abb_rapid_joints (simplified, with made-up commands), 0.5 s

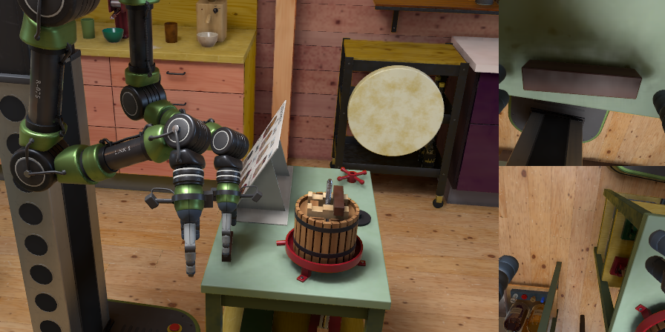R joints 2 -20 133 -38 -97 -118, 337 -300 187, 0 0 -100, -27 96 0, 106, tips 0 -62 145, 12 61 146, -12 61 147. L joints -33 -10 102 32 -67 125, 356 -20 47, 0 0 -100, 14 -99 0, 121, tips 0 69 146, 12 -69 147, -12 -69 147. Torso joints 630. Base. Camera 606 -1233 856, -14 89 -44, 99 17 2
T_ROB_R: MoveAbsJ [2.5,-19.8,133.2,-38.1,-97.0,-118.3], v10, fine, tool0;
T_ROB_R: g_MoveTo 106.4;
T_ROB_R: Set_thumb [0.0,-62.4,145.2];
T_ROB_R: Set_index [11.5,61.3,146.3];
T_ROB_R: Set_middle [-11.5,60.8,146.7];
T_ROB_L: MoveAbsJ [-32.8,-9.9,101.5,31.8,-66.5,124.8], v10, fine, tool0;
T_ROB_L: g_MoveTo 120.9;
T_ROB_L: Set_thumb [0.0,69.4,145.8];
T_ROB_L: Set_index [11.5,-68.6,147.1];
T_ROB_L: Set_middle [-11.5,-68.6,146.6];
Set_torso [629.8];
Set_base [0.0,0.0,0.0];

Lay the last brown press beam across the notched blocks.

T_ROB_R: g_MoveTo 107.1;
T_ROB_R: Set_thumb [0.0,-62.7,145.2];
T_ROB_R: Set_index [11.5,61.0,146.2];
T_ROB_L: MoveAbsJ [-32.7,-9.6,97.1,32.8,-63.0,122.3], v50, fine, tool0;
T_ROB_L: g_MoveTo 106.4;
T_ROB_L: Set_thumb [0.0,60.0,145.2];
T_ROB_L: Set_index [11.5,-59.9,146.5];
T_ROB_L: Set_middle [-11.5,-57.8,146.8];
Set_base [0.0,0.1,0.0];
